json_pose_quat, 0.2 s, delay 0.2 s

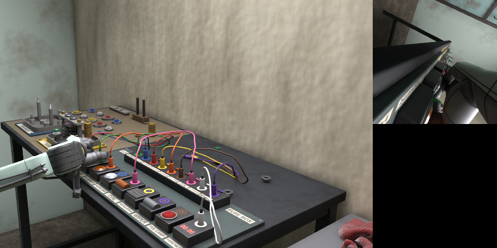R 492 -165 54, 94 -26 -23, 25 97 -7, 1, tips 20 42 129, 25 69 132, 8 54 75, -14 52 67. Base. Camera -471 -829 476, 89 36 -27, 38 -93 2
{"arm": {"position": [0.492, -0.165, 0.054], "rotation": [0.612, 0.077, 0.780, -0.104], "gripper": 0.001, "thumb": [0.020, 0.042, 0.129], "index": [0.025, 0.069, 0.132], "middle": [0.008, 0.054, 0.075], "ring": [-0.014, 0.052, 0.067]}, "base": [0.000, 0.000, 0.000]}

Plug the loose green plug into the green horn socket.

{"arm": {"position": [0.459, -0.157, 0.084], "rotation": [0.588, 0.120, 0.794, -0.094], "gripper": 0.020, "thumb": [0.022, 0.028, 0.131], "index": [0.022, 0.083, 0.131], "middle": [0.008, 0.054, 0.084], "ring": [-0.013, 0.048, 0.076]}}
